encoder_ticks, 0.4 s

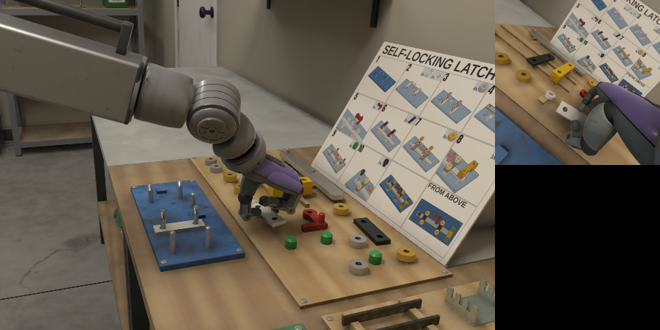R joints -51 74 173 27 -43 -32, 439 609 16, -13 5 -99, 33 95 0, 4, tips 18 30 104, 18 64 105, 7 33 76, -8 29 69, -17 31 61. Torso joints 705. Base. Camera 907 59 376, -64 68 -35, 72 69 3
1466,2885,173,2356,1560,1684,4,18,30,104,18,64,105,7,33,76,-8,29,69,-17,31,61,705,0,0,2048

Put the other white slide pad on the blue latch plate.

1435,2922,132,2226,1579,1911,0,17,33,103,19,62,104,7,33,77,-9,30,69,-16,31,62,705,0,0,2048
